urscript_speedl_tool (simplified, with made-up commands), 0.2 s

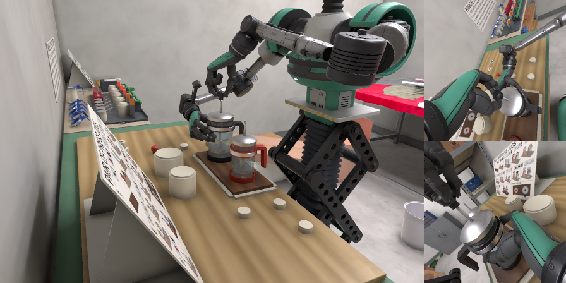R 23 346 974, 84 34 -43, -46 0 -89, 79, tips 15 -1 125, 23 95 127, 6 90 126, -10 43 56, -22 41 51. L 32 208 974, 0 100 -1, 89 0 -45, 17, tips 15 -32 123, 24 -65 125, 6 -63 124, -10 -40 64, -21 -39 58. Base. Camera 466, 0 36 93, 100 -1 0

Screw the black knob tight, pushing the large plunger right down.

right: speedl(in_tool([0.000, 0.000, 0.000, 0.00, 0.00, 0.00]), a=5)
right: rq_move(87)
right: set_thumb([0.000, 0.000, 0.000])
right: set_index([0.000, 0.000, 0.000])
right: set_middle([0.000, 0.000, 0.000])
right: set_ring([0.000, 0.000, 0.000])
right: set_little([0.000, 0.000, 0.000])
left: speedl(in_tool([0.001, 0.004, 0.001, -0.03, 0.02, 1.90]), a=5)
left: rq_move(249)
left: set_thumb([0.001, 0.000, 0.000])
left: set_index([0.000, 0.007, -0.003])
left: set_middle([-0.001, 0.005, -0.002])
left: set_ring([0.000, 0.001, -0.013])
left: set_little([0.001, 0.000, -0.007])
set_base([0.000, 0.000, 0.00])
